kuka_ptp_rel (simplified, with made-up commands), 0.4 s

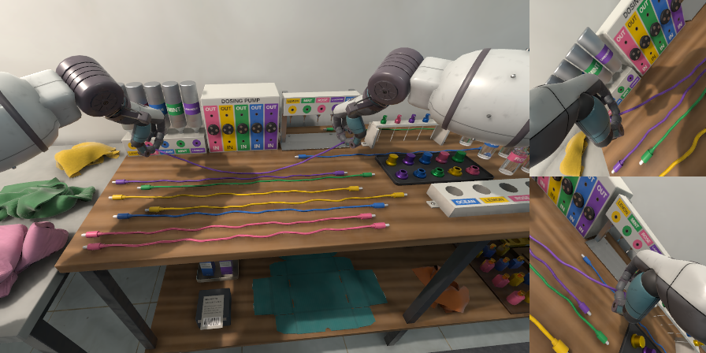R joints 127 55 -90 98 63 -63 31, 866 -301 882, 5 -18 -98, 97 26 0, 0, tips 24 49 133, 28 67 135, 9 55 84. L joints 118 52 -78 99 57 -67 31, 870 261 883, 9 16 -98, -96 28 -4, 0, tips 25 -47 134, 28 -67 136, 9 -55 87. Torso joints 287. Base. Head -5 38. Camera 262 -7 1248, 78 -6 -62, -8 -100 0

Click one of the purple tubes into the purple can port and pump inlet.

R: PTP_REL {A1 2.15, A2 -0.41, A3 1.06, A4 -0.87, A5 11.72, A6 0.98, A7 -19.27}
R: SET_thumb({thumb_x -0.7, thumb_y -0.9, thumb_z 0.9})
R: SET_index({index_x -0.3, index_y 1.0, index_z 1.1})
R: SET_middle({middle_x 0.0, middle_y 0.0, middle_z 1.1})
L: PTP_REL {A1 0.85, A2 3.45, A3 1.40, A4 1.43, A5 11.03, A6 7.18, A7 -19.00}
L: SET_thumb({thumb_x 0.2, thumb_y -2.0, thumb_z -0.1})
L: SET_index({index_x 0.3, index_y 2.1, index_z -1.0})
SET_torso({t1 -1.1})
